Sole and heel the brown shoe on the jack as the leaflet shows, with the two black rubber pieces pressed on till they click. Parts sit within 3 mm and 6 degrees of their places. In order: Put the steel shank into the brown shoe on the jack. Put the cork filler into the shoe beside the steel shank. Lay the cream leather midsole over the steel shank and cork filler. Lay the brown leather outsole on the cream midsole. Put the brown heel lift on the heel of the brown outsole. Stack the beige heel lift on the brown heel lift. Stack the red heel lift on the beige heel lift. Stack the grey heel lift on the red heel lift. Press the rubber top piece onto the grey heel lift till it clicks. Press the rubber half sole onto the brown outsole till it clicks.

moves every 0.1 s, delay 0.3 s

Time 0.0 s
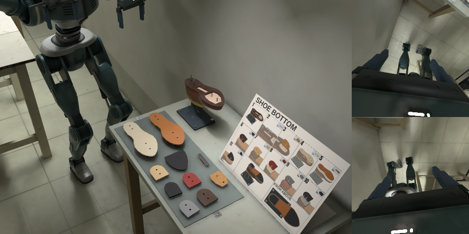C539 R380667610499600500428499431110e312625583 L442689661500600500428500431110e462604726

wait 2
B501497502
B502494504
B504491507
B505488508
B506486510
B507483512
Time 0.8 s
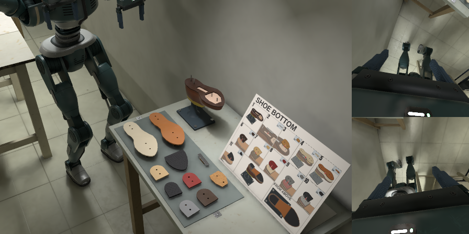C539 R380667609499600500429499430110e312625582 L442689660500600500428500430110e461604725

B509480515
B510478517
B511476518
B511473519
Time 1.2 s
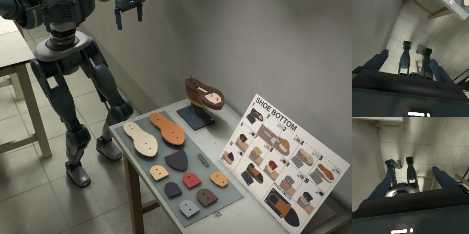C539 R380667603499600500431499428110e313625575 L440689656500600500430500428110e458604723

B512471521
B513469523
B514467524
B515466525
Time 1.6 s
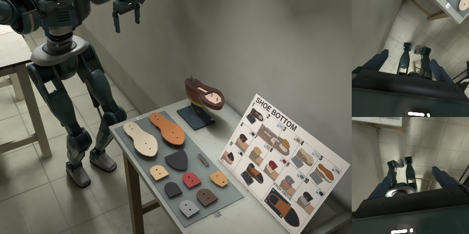C539 R381667593499600500435499424110e315625562 L438689650500600500434500424110e453604717

B516464526
B516463527
B517462528
B517461528
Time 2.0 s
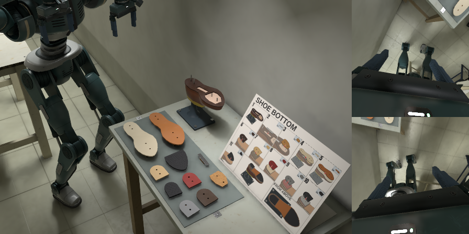C539 R382667581499600500441499420110e319625545 L436689641500600500440500420110e445604710

B518460529
B518460529
B518460530
B517460529
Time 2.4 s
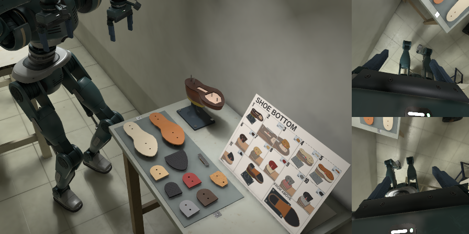C539 R386667566499600500447499415110e325625525 L434689631500600500447500415110e438604700

B518460529
B518460529
B517460529
B517461529
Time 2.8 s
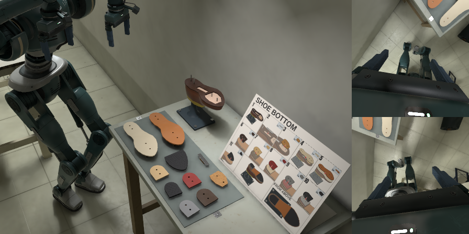C539 R390667551499600500455499411110e333625506 L432689620500600500454500411110e430604689

B517462528
B516464527
B515465525
B515466524
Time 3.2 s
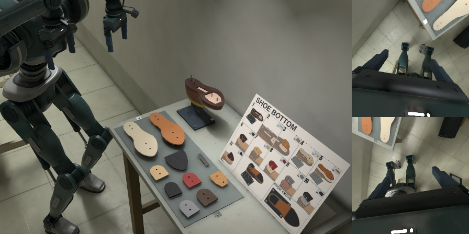C539 R396667537499600500463499407110e343625487 L432689609500600500462500407110e424604678

B514468523
B513470522
B512472521
B511474519
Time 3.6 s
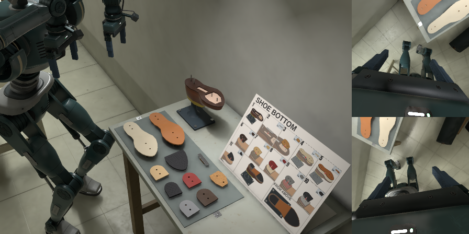C539 R402667525499600500470499405110e353625471 L432689599500600500469500405110e419604667

B510477517
B509479515
B508481514
B507484512
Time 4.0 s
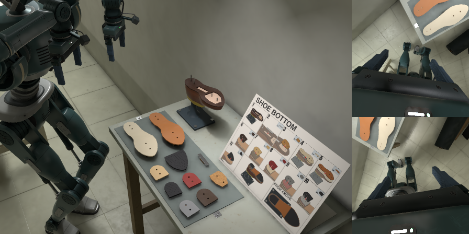C539 R407667516499600500475499403110e362625458 L433689592500600500475500403110e416604659

B505487509
B504490507
B503493506
B502495504
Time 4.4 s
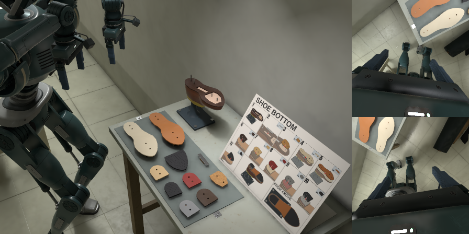C539 R411667510499600500479500402110e369625450 L434689587500600500479500402110e414604653

hold
B500498506
B500496515
B500491526
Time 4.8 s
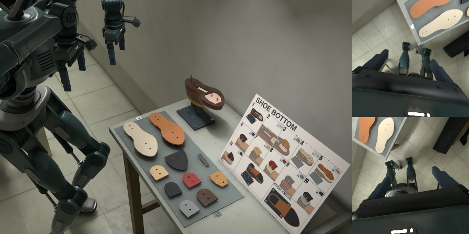C539 R412667508499600500481499402110e372625447 L435690586500600500480500402110e414604650

B500488536
B500485545
B500482554
B500479562
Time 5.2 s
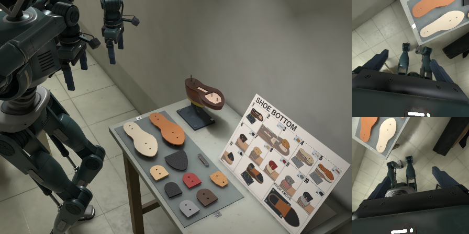C539 R415667509499600499486499401110e376625446 L433690588500600500485500401110e410604651

B500477568
B500476574
B501475578
B501474581
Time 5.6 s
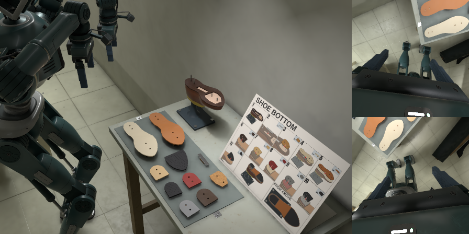C539 R423667513499600499502499400110e393625445 L428689594500600500502500400110e396604652

B501473582
B501473583
B501473581
B500474578
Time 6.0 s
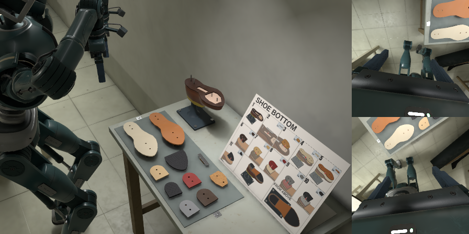C539 R432667521499600499525499403110e419625448 L419690601500600500525500403110e374604650

B500476574
B500478569
B500480562
B500482555
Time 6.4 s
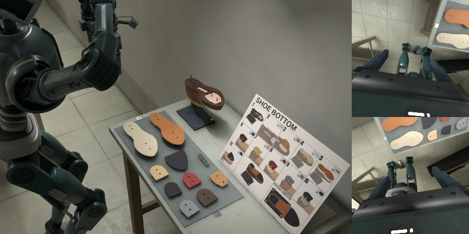C539 R440667531500600499547499412110e445625456 L408689605500600500547500412110e353604643

B500484546
B500487538
B500491528
B500495518
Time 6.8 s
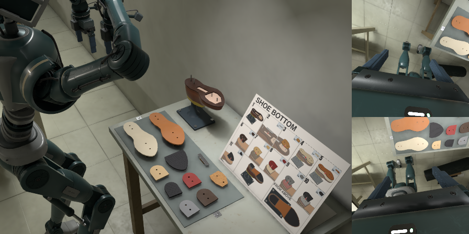C539 R444667539500600499562499422110e462625468 L399689607500600500562500421110e338604634

hold
hold
hold
R511502496500505500460 B500500501
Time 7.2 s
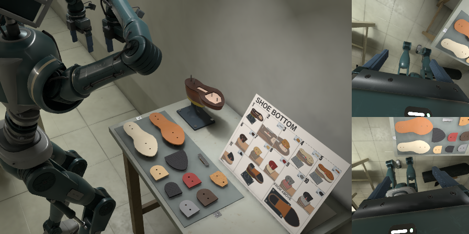C539 R445667543500600499568499427110e470625474 L396689607500600500567500426110e331604628

R523504491500511500460
R536511486500517500460
R545520483500522500460
R548528482500525500460e501527473
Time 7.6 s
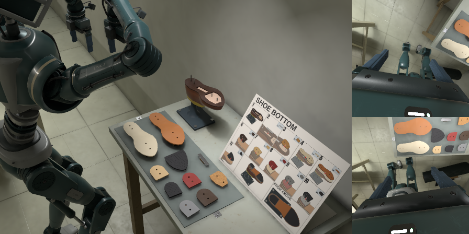C539 R448668542500600499564499423099e471626473 L395689607500600500567500426110e331604628

R547533482500526500460
R545537483500527499460
R543540484500527499500
R541542485500526499500
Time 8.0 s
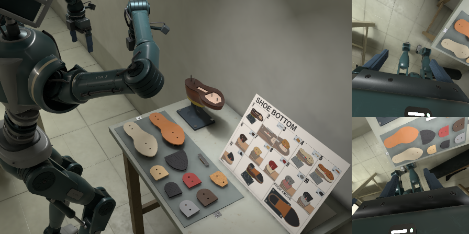C539 R466677535499600499537500407063e472636464 L396690607500600500567500426110e331604628

R539544485500526499500
R538545486500527500500
R537546486500527500500e498513492
R535547487500526499500e500513496
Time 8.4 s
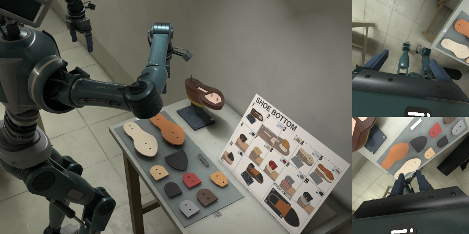C539 R483694528499600499499499400028e471647456 L396689607500600500567500426110e331604628

R534549488500526499500
R533550488501526499500
R532550489501526499500
R530551490501526499500
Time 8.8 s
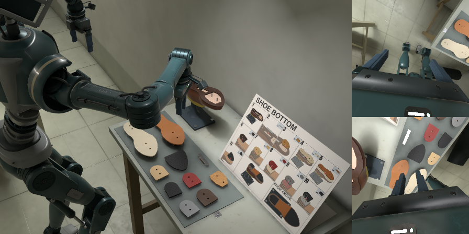C539 R498714522499600499461499408028e471654453 L396689607500600500567500426110e331604628

R528552491500526500500
R525553492500526500500
R522551493501524499500
R515541496501516499500e507514513
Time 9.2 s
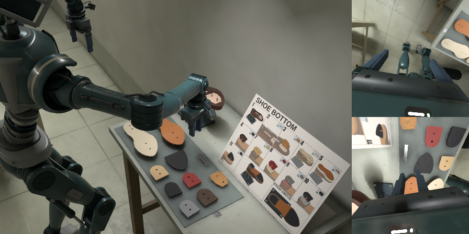C539 R511735517499600500429499429028e473658455 L396689607500600500567500426110e331604628

R508528499501508499500e504514509 Le499501500
R503515501e502509505
Re500504500
hold
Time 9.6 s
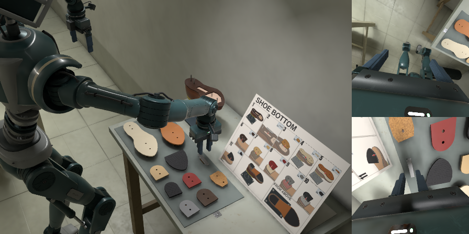C539 R519755514500600500412499452028e477663463 L396690607500600500567500426110e331604628

hold
hold
hold
R498507500
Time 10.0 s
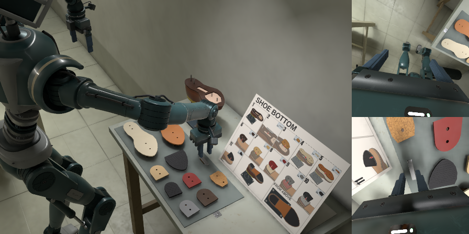C539 R520757514500600500411500454028e477666464 L396690607500600500567500426110e331604628

R496515500
R496519500
R498517500
R499510500
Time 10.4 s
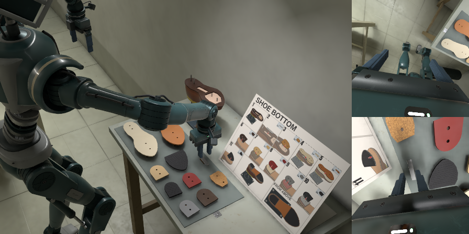C539 R519759514500600500411500454028e477666464 L396689607500600500567500426110e331604628

R500504500
hold
hold
R500500500500500501481
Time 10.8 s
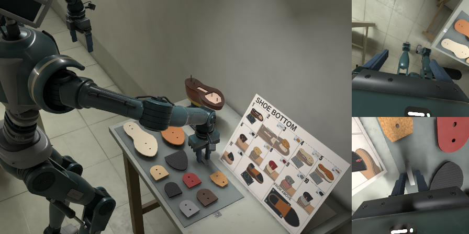C539 R518765514500600500411500454028e478668466 L396689607500600500567500426110e331604628

hold
R500500500500500500500
hold
R500498501
R500487501
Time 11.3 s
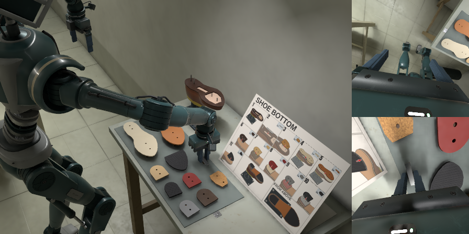C539 R518765514499600500412500453014e478668466 L396689607500600500567500426110e331604628

R501473501500500500495
R501455502498499499504
R500442505496499498500e495482490
R500436512495499498500e498480497
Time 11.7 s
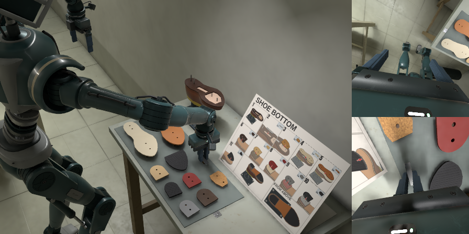C539 R518763514500600500411500453013e478667465 L396690607500600500567500426110e331604628

R500437518495499498500e502482506
R500442529494498497500e507483519
R501446539494499497500e510478532
R501458549494499497500
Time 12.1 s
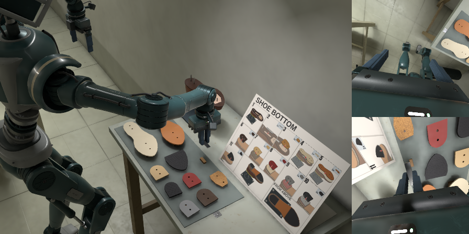C539 R519740516502600496412500452013e476661461 L396689607500600500567500426110e331604628

R500470557495499497500
R500482563495498497500
R500491566495498497500
R500499566496499497500
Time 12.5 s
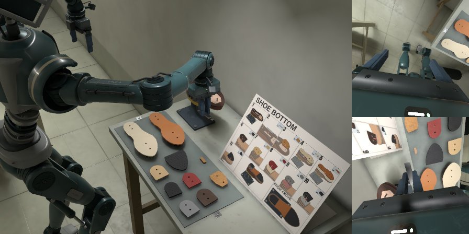C539 R519718532507599488413500451013e480652473 L395690607500600500567500426110e331604628

R500504562497499498500
R500506549
R500507534
R501505516500500499500
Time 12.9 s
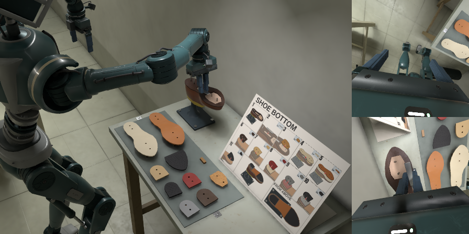C539 R520713559511598481414500449013e482649502 L396689607500600500567500426110e331604628

hold
hold
hold
hold
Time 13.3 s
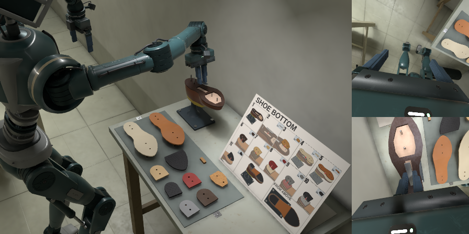C539 R520716574512597479414499449013e479653520 L396689607500600500567500426110e331604628

hold
R501499500
hold
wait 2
R499505500
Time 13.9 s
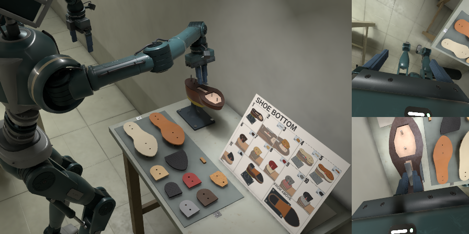C539 R520715574512597479414500449013e479653519 L396689607500600500567500426110e331604628

R499510501
R500514500
R500515500
R501514499500501500500
R501511498
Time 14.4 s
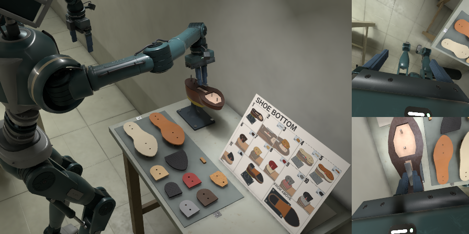C539 R520717574512597479414500449013e479653520 L396689607500600500567500426110e331604628

hold
R500502500
R500501500
hold
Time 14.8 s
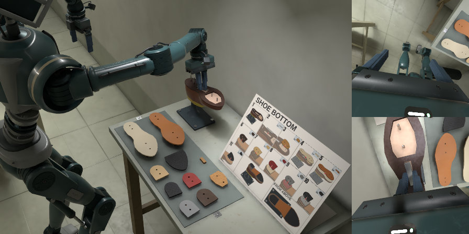C539 R520723574512597479414500449013e479656520 L396689607500600500567500426110e331604628

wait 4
R500501500500500500510
R500501500500500500509
hold
hold
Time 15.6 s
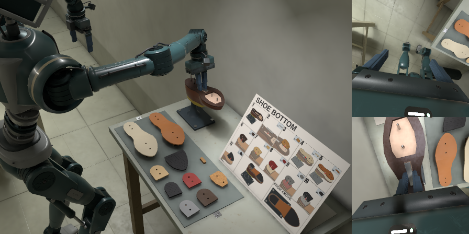C539 R520723574512597479414500449013e479656520 L396689607500600500567500426110e331604628

hold
hold
R500489500501500500540
R500478498501500500540
R501474490501500500540
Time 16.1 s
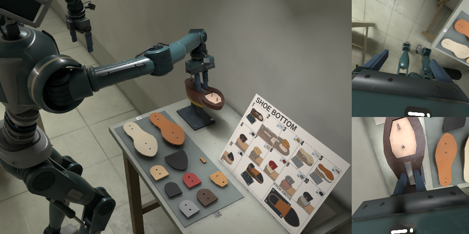C539 R520723574512597479414500449022e479656520 L396689607500600500567500426110e331604628

R503479478500500500535
R507486460501499501500
R509493445503499502500e509492442
R510499437504499503500e505496434
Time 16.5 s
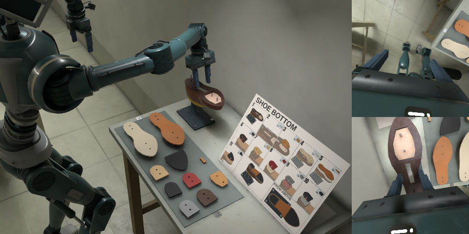C539 R520715571512597480414500449047e480653517 L395689607500600500567500426110e331604628

R510503436504499503500e500501436
R510507435504499503500
R510512435504499503500
R510517436504499503500
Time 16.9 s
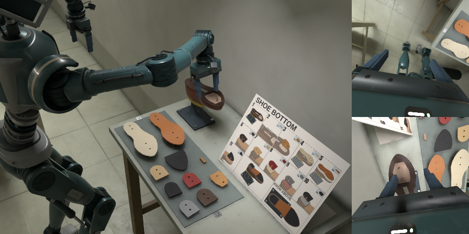C539 R524713548510598484415500448068e483649495 L396689607500600500567500426110e331604628

R510522438504499503500
R509527440504499503500
R508532444504499503500
R508541449504499503500
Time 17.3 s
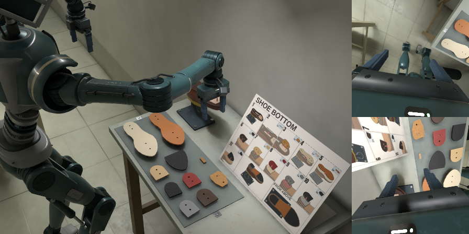C539 R527718521506599491416500446068e479654470 L396689607500600500567500426110e331604628

R507547457504499502500
R506554466503499502500
R504555476502499501500
R502546487e506508509
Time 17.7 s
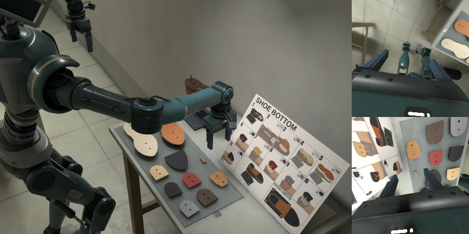C539 R530734498501600497416500445068e473661455 L396689607500600500567500426110e331604628

R501533494e506504510
R501516499
R500504500500500500500
hold
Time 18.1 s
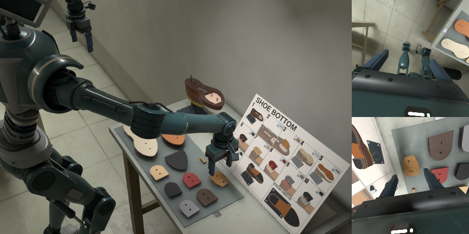C539 R532754489500600500417500444068e473665455 L396689607500600500567500426110e331604628

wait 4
R500500501
hold
hold
hold
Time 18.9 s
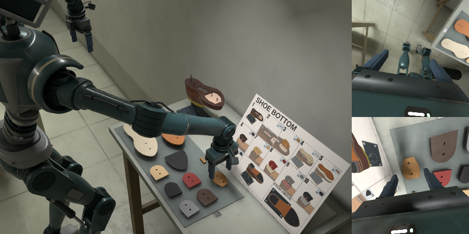C539 R532757489500600500417500444068e474666457 L396689607500600500567500426110e331604628

R499508500
R498516500
R498519500500499500500
R500516501
R500510500
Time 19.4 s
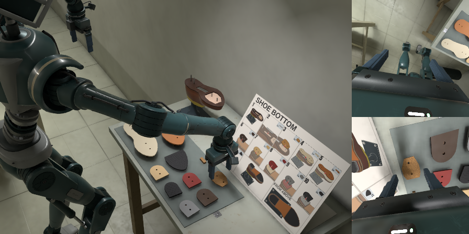C539 R531758489500600500417500444068e474666457 L396689607500600500567500426110e331604628

R500503500
hold
hold
R500500500500500500479
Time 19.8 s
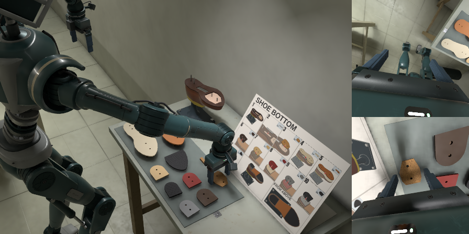C539 R531764489500600500418500443068e476668460 L396689607500600500567500426110e331604628

hold
hold
hold
hold
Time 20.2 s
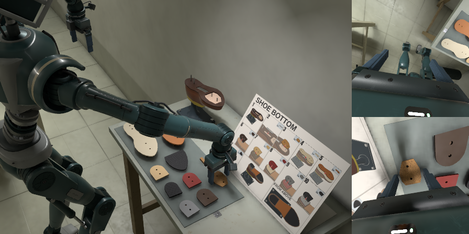C539 R531764489500600500417500443060e476668460 L396689607500600500567500426110e331604628

hold
R500493500500500500494
R500482501
R500466506500501500500
R499451514
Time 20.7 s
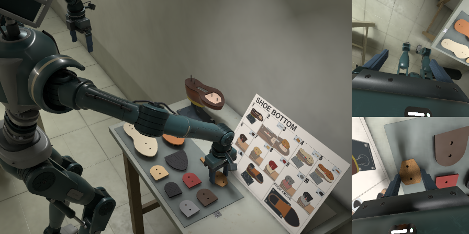C539 R531764489500600500418500443053e476668460 L396689607500600500567500426110e331604628

R499443523500502500500
R499443532500502500500
R499447539500503501500
R499451546e511482523
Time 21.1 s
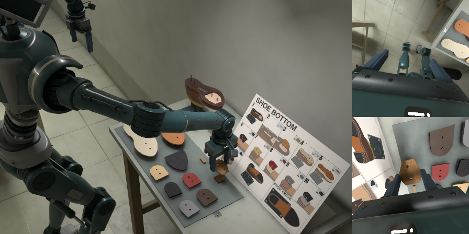C539 R531748493500600500417500444053e473665456 L396689607500600500567500426110e331604628

R498457551500502500500e513482529
R498462555500503500500
R497469559500503500500
R498474562500503500500
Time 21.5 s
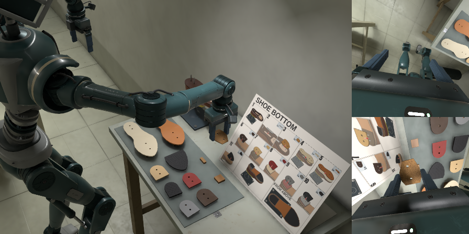C539 R531726510500600500415500447053e475659460 L396689607500600500567500426110e331604628

R498483564500502500500
R498492563500502500500
R498501555
R499507539
